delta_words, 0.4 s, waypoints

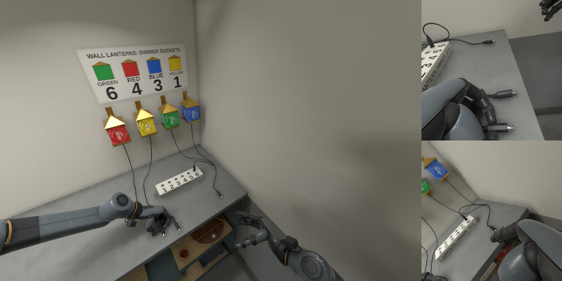R 99 566 251, -93 34 14, 24 26 94, 96, tips 17 -13 122, 29 106 123, 6 107 125, -18 107 121. L -199 678 301, 26 90 -35, -63 -12 -77, 2, tips 17 -31 107, 25 -55 109, 6 -44 74, -13 -40 66. Base. Camera 678, 0 59 80, 100 0 0

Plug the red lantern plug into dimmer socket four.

R left 1 up 1 near 1 L up 4 tipaway 0 close 2t501492497i500507496m500500495r500500495 B500500500
